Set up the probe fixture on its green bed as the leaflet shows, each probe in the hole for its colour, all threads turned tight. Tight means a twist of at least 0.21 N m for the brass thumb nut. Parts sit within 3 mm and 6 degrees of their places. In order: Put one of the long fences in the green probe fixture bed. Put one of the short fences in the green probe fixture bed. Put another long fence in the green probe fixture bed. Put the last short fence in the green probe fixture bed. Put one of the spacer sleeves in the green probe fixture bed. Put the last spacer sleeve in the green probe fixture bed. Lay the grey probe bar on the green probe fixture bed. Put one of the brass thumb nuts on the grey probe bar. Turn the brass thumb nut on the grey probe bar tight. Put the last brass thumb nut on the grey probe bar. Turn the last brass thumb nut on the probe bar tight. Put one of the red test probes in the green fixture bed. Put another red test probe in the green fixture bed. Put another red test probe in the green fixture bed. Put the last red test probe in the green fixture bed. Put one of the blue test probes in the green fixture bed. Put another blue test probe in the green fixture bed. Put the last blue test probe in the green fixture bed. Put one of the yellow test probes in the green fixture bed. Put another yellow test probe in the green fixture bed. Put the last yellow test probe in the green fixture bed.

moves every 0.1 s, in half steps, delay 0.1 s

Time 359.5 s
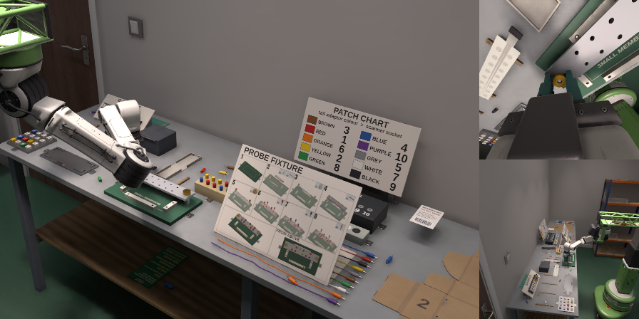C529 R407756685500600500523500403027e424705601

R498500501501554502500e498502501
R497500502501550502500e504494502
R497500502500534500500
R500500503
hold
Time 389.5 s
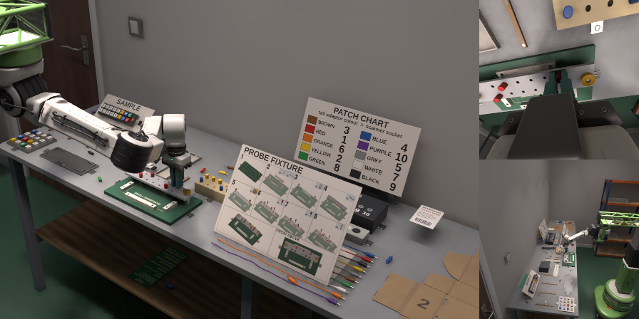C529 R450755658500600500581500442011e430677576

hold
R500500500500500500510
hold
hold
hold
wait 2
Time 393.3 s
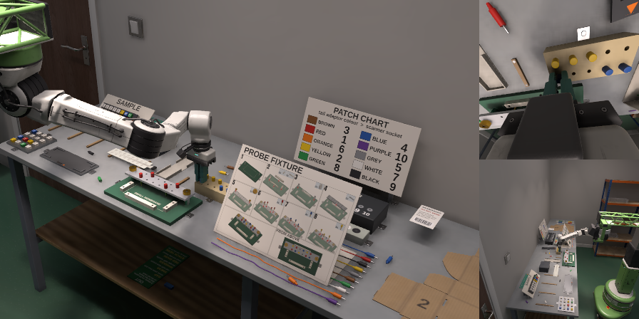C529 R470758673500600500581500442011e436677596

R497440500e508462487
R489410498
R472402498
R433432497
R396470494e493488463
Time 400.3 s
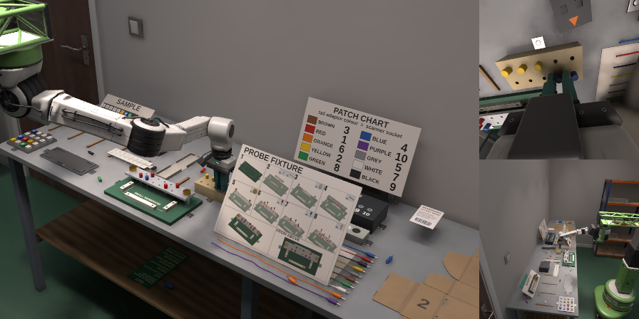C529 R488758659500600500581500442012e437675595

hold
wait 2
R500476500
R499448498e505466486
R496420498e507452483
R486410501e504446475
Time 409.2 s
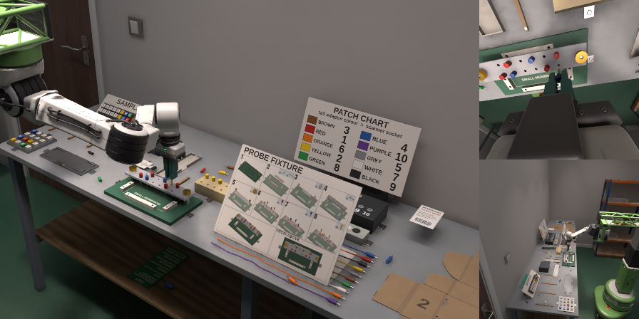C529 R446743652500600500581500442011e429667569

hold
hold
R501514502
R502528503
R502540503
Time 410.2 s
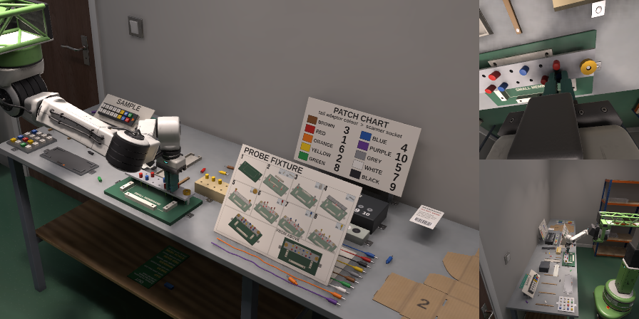C529 R446755652500600500581500442011e429674571

R500500500
hold
R500500500500500500510
hold
hold
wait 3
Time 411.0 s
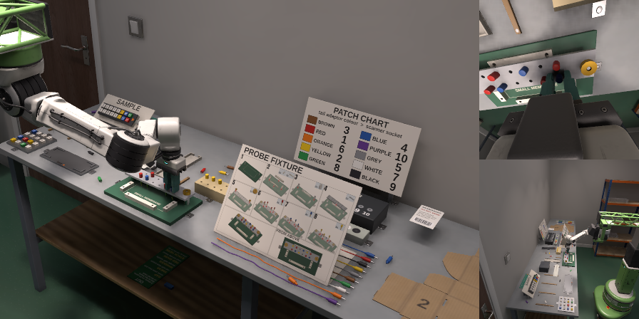C529 R446755652500600500581500442021e429674571

R501476502
R507454507
R531452529
R557468555
R576484571e536488580
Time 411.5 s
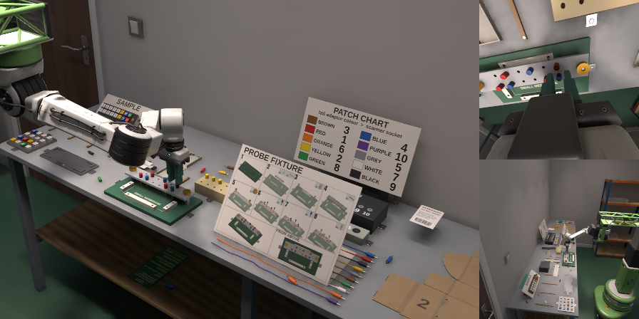C529 R452747658500600500581500442021e432670576

R581494574e533492590
R580498576e527496592
R573500570e520504589
R560514555e512510575
R543526538
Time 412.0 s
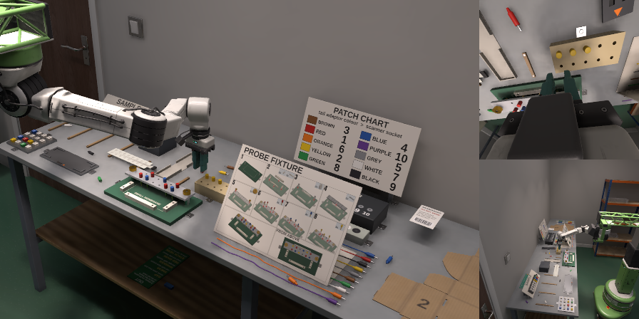C529 R472747676499600500581500442021e439669599

R521530519
R507526507
R502516499
R500508500
R500512500
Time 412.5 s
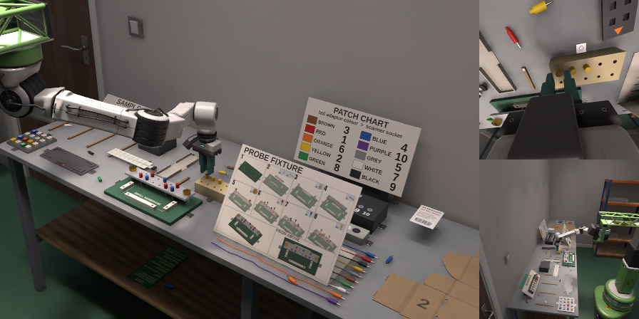C529 R475753679500600500581500442021e438673604

R500522500
R500526500
R499520498
R499510498
hold
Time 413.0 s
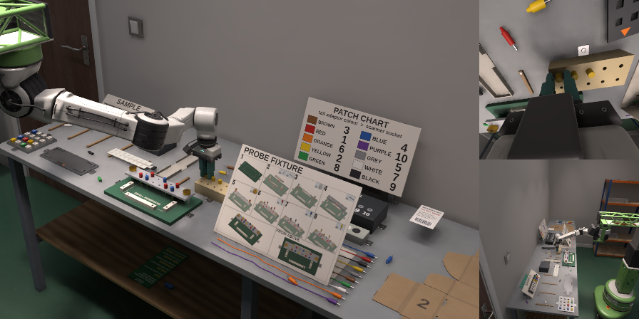C529 R475758679500600500581500442021e438676605

R500500500
hold
R500500500500500500479
hold
hold
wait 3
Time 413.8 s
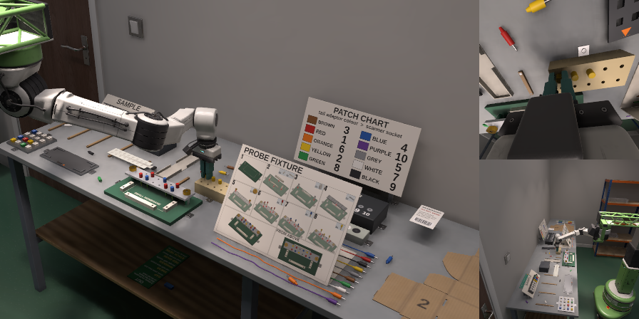C529 R475758679500600500581500442011e438676605

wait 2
R500474500
R499444498e509466491
R494414499e510448483
R480406500e509444479
R444430501e503460470
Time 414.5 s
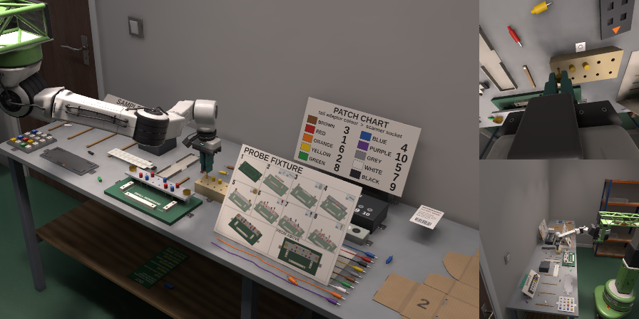C529 R474745679500600500581500442011e439667601

R407464501
R387488501
R382498501
R382500501e496508488
R382500501e498504494
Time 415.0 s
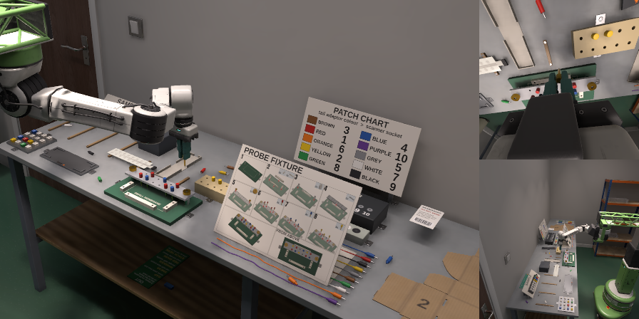C529 R448738679501600500581500442011e438666594

R388500500
R394502500
R415512502
R438520500
R468526501
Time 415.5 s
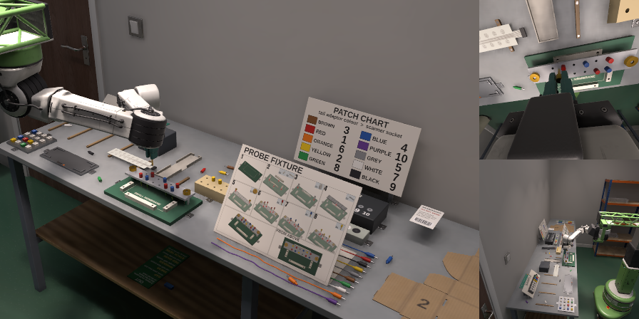C529 R422740679500600500581500442011e438670596

R488526501
R498518501
hold
hold
hold
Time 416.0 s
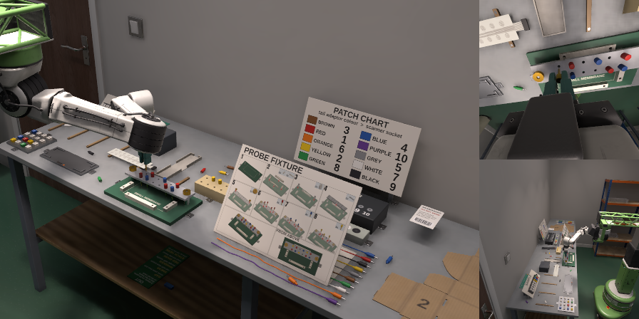C529 R420744679500600500581500442011e437673596

hold
hold
R500498500
hold
R500498500
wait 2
R500512500
R500528500e498510501
R500540500
R500542500
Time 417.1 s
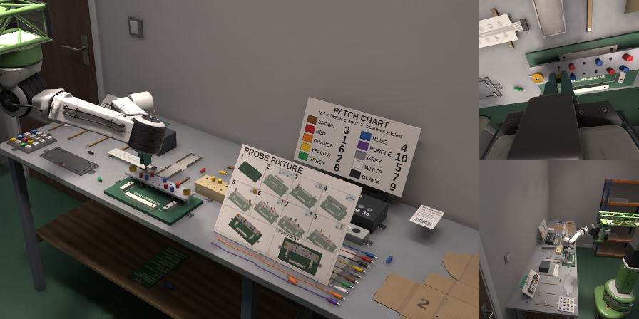C529 R420748679500600500581500442011e437675597

R500538500
R500530500
R500516500
hold
hold
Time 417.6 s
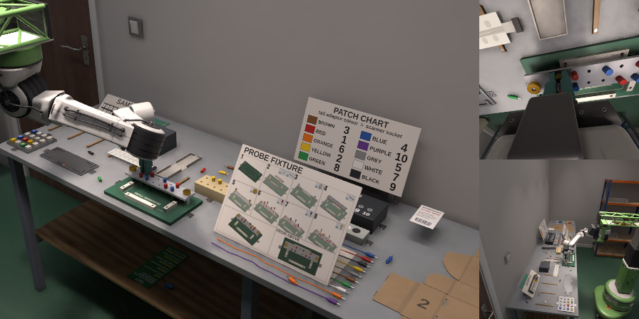C529 R420755680500600500581500442011e436679597

R500500500500500500510
hold
hold
hold
hold
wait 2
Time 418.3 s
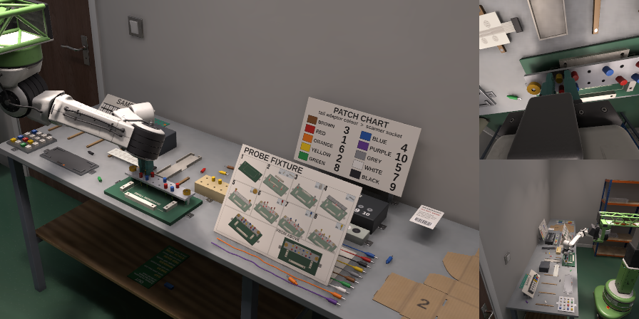C529 R420755680500600500581500442021e436679597

hold
R502476499
R509454499
R541452495
R577466494e507462485
R600480491e505466486
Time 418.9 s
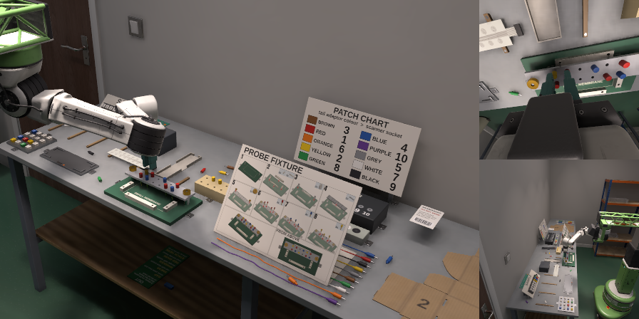C529 R428747679500600500581500442021e437673594

R607492491e504474492
R612500490e503484498
R612500490e504488505
R612498490e505490514
R609498490e505492516
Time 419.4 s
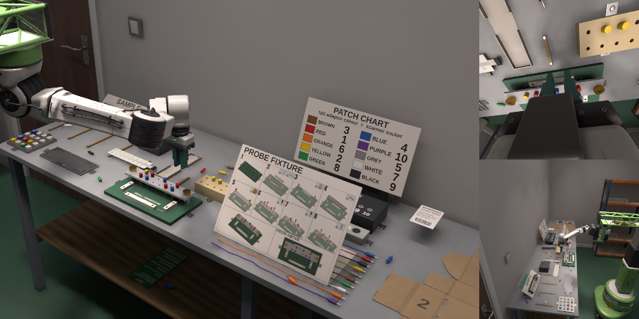C529 R460746676500600500581500442021e438668595

R606498492e505494524
R596502492e504496526
R577514494
R554526496
R528530497
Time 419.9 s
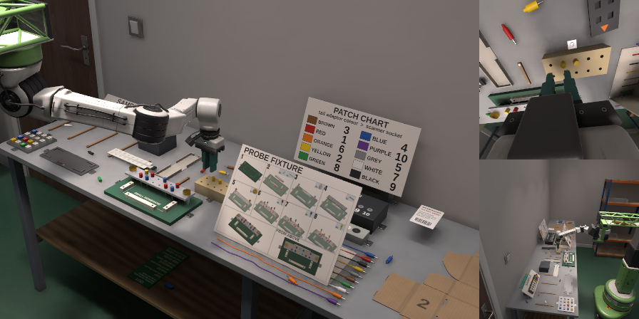C529 R480750675499600500581501442021e439669602

R509526499
R500514500
R498508501
R500512500
R500522500
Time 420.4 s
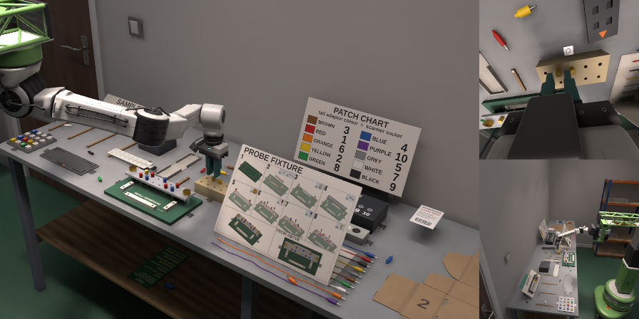C529 R481754675500600500581500442021e439672603

R500524500
R500520500
hold
hold
R500500500
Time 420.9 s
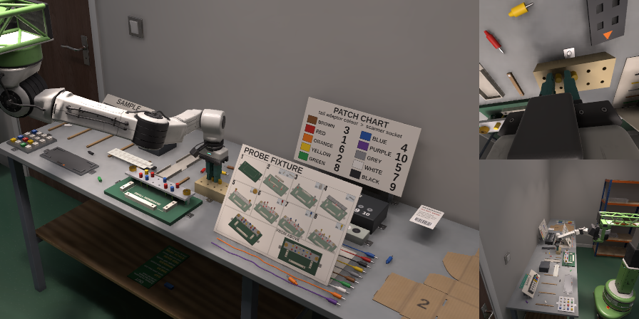C529 R481758675500600500581500442021e438674604

hold
hold
hold
R500498500500500500479
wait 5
R499500498
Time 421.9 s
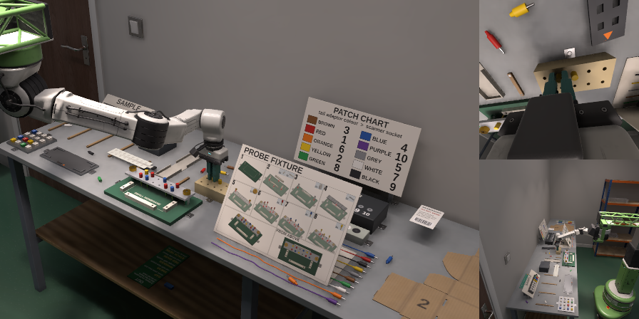C529 R481758675500600500581500442011e438674604

hold
hold
hold
R500476500e505480496
R500446500e506464488
R496416498e506450478
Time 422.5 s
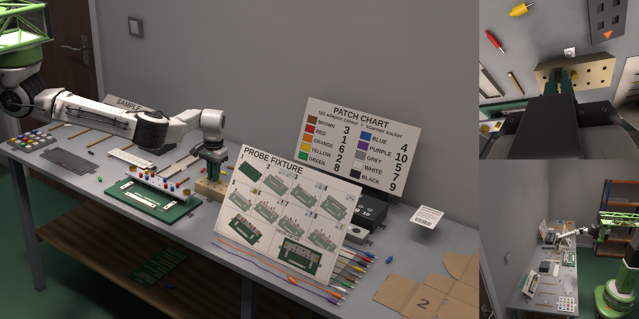C529 R481755675500600500581500442011e439671603

R482406496e507448475
R449426490e500456456
R412460485
R391486480
R384496480
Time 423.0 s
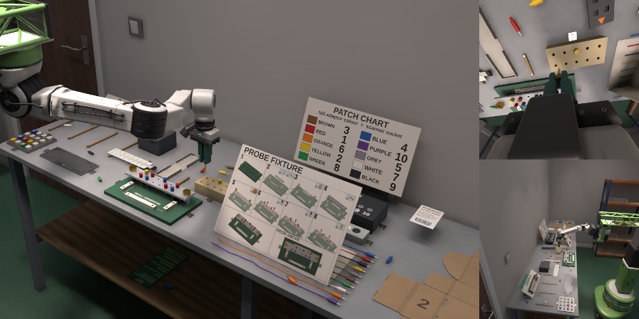C529 R465737672501600500581499442011e438662591

R381502480
R383502479e489502464
R389502480
R397502481
R416512487
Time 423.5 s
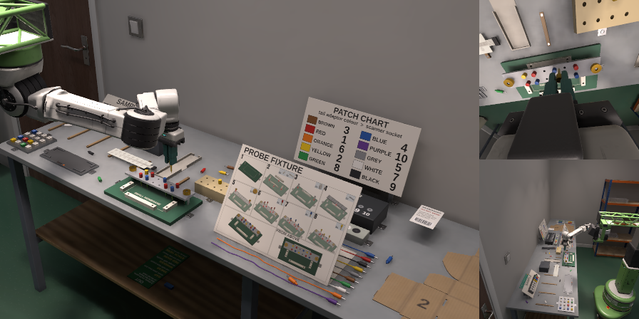C529 R436737666501600500581500442011e435664581

R440520489
R469526495
R489526498
R497516500
R500506500
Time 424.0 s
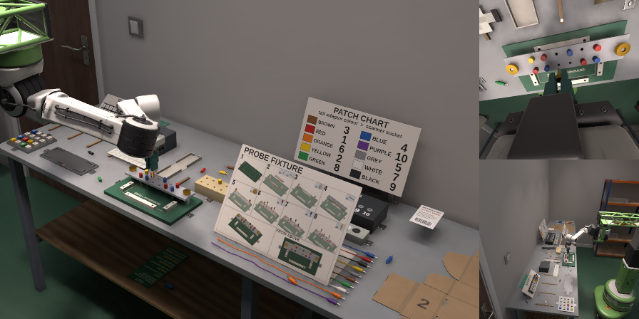C529 R428743665500600500581500442011e434669580

hold
hold
R498512501
R500528503
R500540503
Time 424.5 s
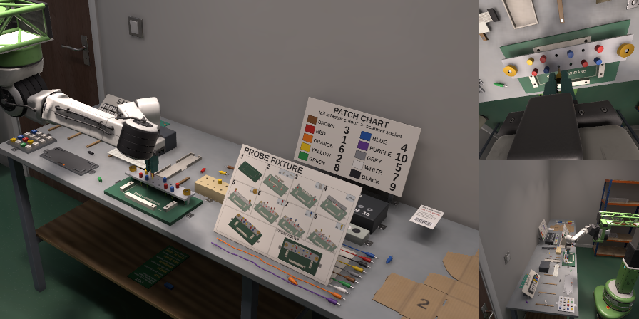C529 R428746665500600500581500442011e434671581

R500542500e496522505
R500538500e498516504
R500530500
R500516500
hold
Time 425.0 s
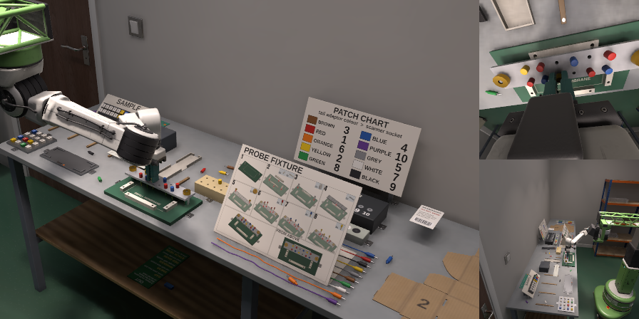C529 R428755665500600500581500442011e433675582

hold
R500498500500500500510
hold
hold
hold
hold
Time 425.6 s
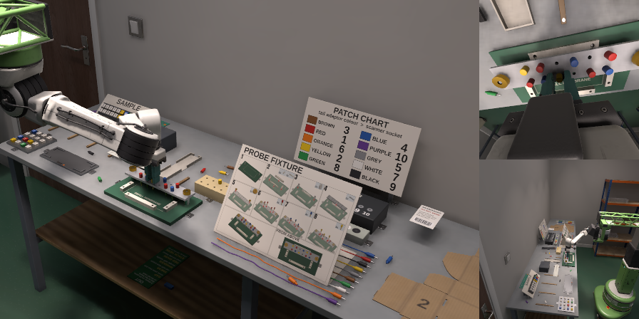C529 R428755665500600500581500442021e433675582

hold
R504472499
R514448499
R554454503
R595476508
R619488510
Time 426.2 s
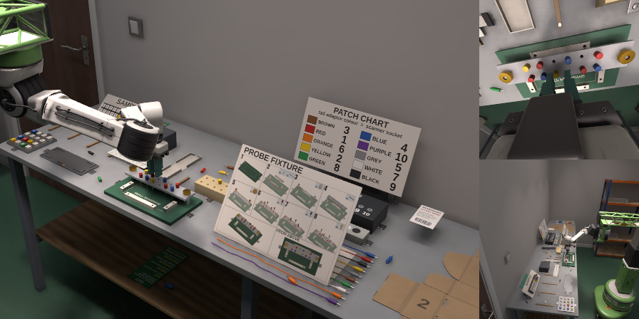C529 R435747666500600500581500442021e435669582

R624494511e513480528
R624498511e514482537
R624500511
R621498511
R615502508
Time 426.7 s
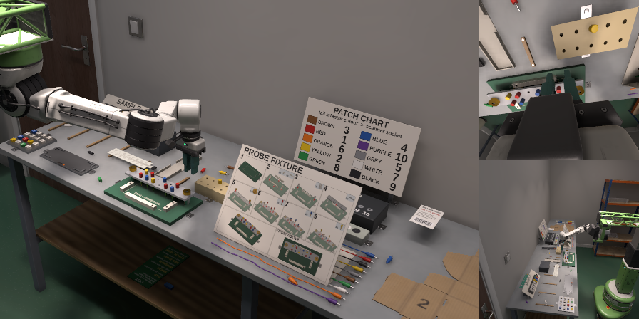C529 R468746669499600500581500442021e438666592

R595512505
R571524505
R540530503e502514533
R516530501e499510516
R502518499
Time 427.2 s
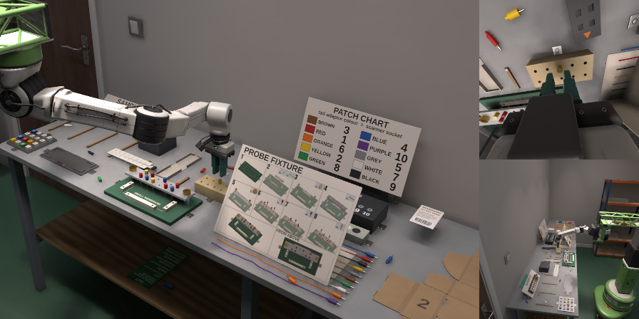C529 R487752670499600500581501442021e439669603

R500508500
R500512500
R500524500
R497526500
R497520500
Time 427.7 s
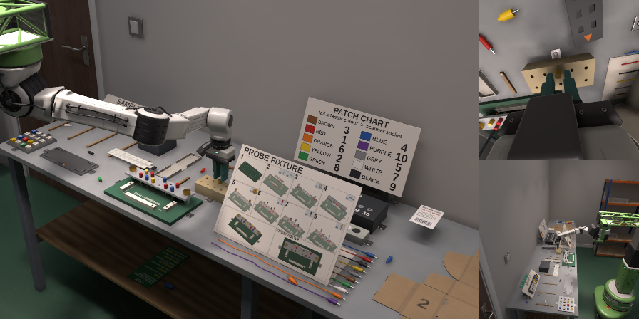C529 R487756670500600500581500442021e438672604

R500510500
hold
hold
hold
R500498500500500500479
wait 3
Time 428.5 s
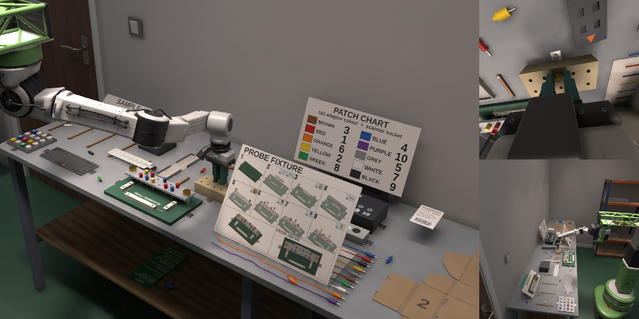C529 R487758670500600500581500442021e438673604

hold
hold
hold
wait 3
R499474498
R499446498
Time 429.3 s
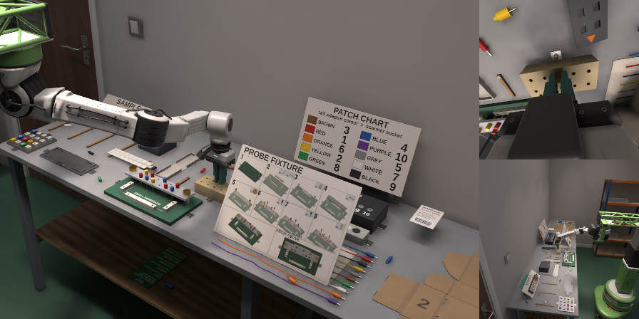C529 R487757670500600500581500442011e438672603

R493414497e507446475
R479404495
R445426488
R408464483
R389488480e486486433
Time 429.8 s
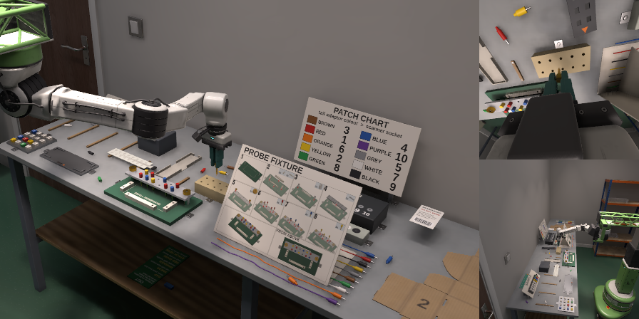C529 R479738669501600500581500442011e439662592

R383496479
R385500477
R391504480
R411512483
R435522488
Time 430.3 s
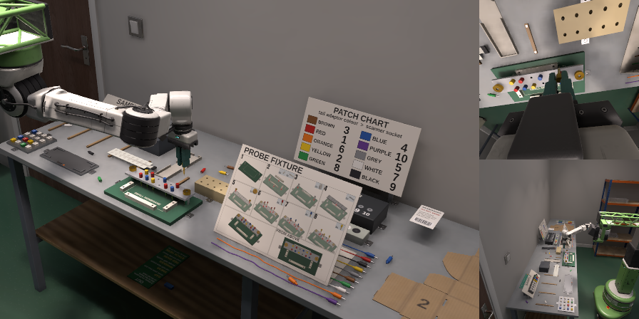C529 R450737663501600500581500442011e435662579

R465528493
R487528499
R498516501
hold
hold
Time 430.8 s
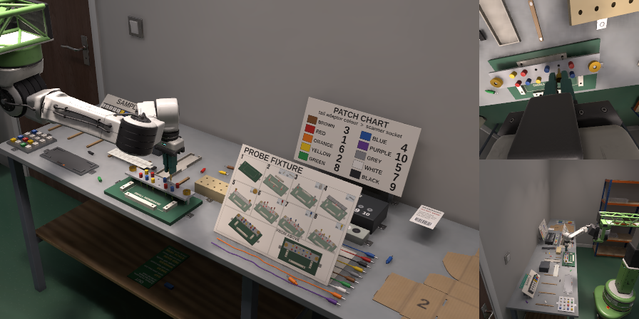C529 R444743662500600500581500442011e434666578

R500500500
R500502500
R501514502e501504504
R501526502e500512507
R501538502e499518506
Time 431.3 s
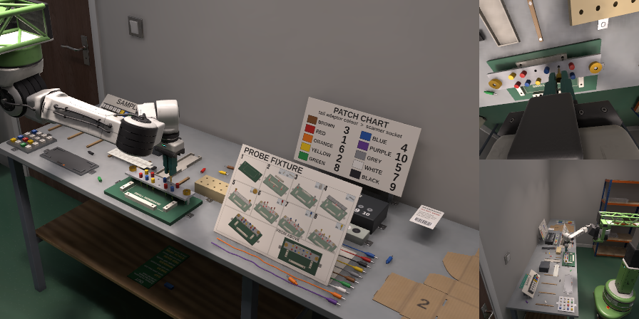C529 R444746662500600500581500442011e434667579

R500544500
R500538500
R499530498
R500516500
hold
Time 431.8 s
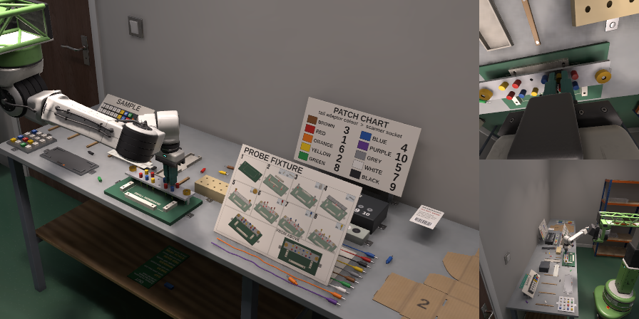C529 R444755662500600500581500442011e433672580

hold
hold
R500498500500500500510
hold
hold
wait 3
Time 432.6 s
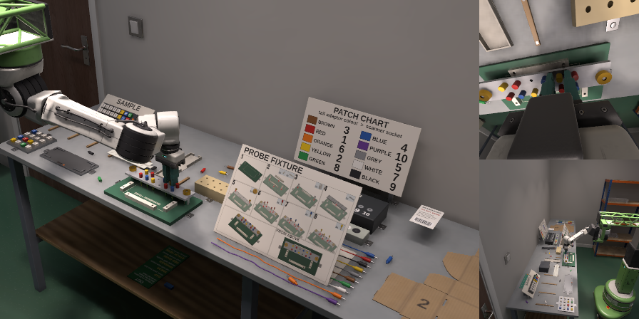C529 R444755662500600500581500442021e433672580

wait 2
R500486500
R500474500
R499478498
hold
R500498500
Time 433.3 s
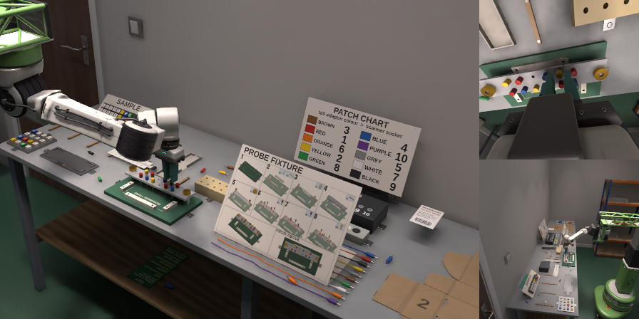C529 R444751662500600500581500442021e433670580

hold
R500494500500500500539
R502474499
R500446500
R499418498e506444491
R499402498
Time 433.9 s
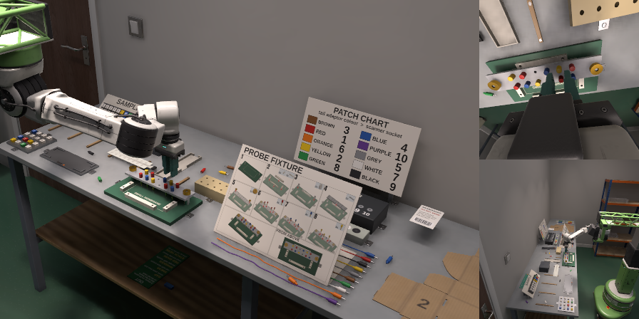C529 R444741662500600500581500442030e434664578

R500394500
R498400501
R500420500
R499444498
R500472500e500478500
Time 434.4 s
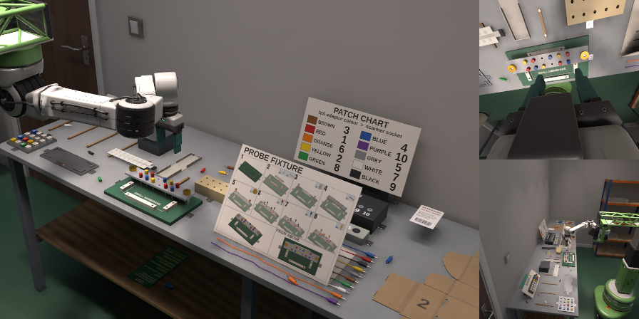C529 R444718662500600500581500442060e434650577

R500490500
hold
hold
hold
hold
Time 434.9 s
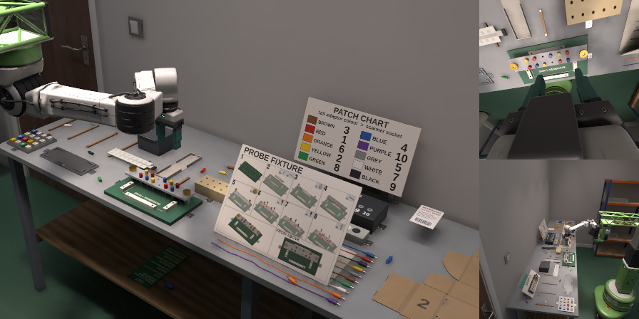C529 R444717662500600500581500442060e434649577

hold
hold
hold
hold
hold
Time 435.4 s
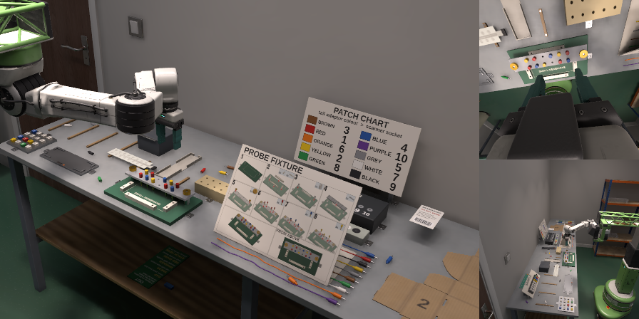C529 R444717662500600500581500442060e434649577

done
